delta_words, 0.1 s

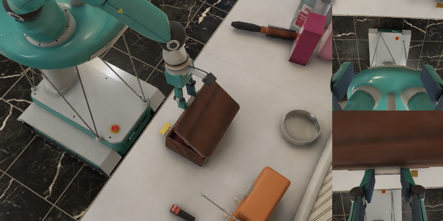R 85 936 591, 23 96 -14, -53 0 -85, 40. L 70 689 810, 0 100 0, -52 0 -86, 96. Camera 1091, 2 86 51, 100 -3 0

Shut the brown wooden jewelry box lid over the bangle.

R left 13 down 30 away 8 tipaway 0 close 6 L right 1
